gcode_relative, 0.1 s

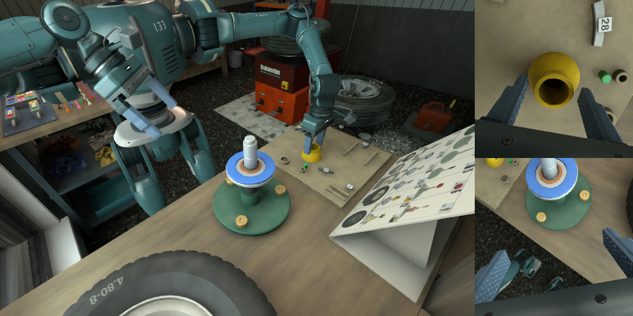R 328 -50 291, 33 43 -84, 78 -63 -1, 110. L 430 373 54, 0 0 -100, 10 -99 0, 60. Base. Camera 767 -158 526, -63 41 -66, 59 80 -6

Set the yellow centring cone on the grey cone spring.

T2 G91 G1 X-0.1 Y-0.1 Z0.4 A0.0 B0.0 C0.0 S38.0
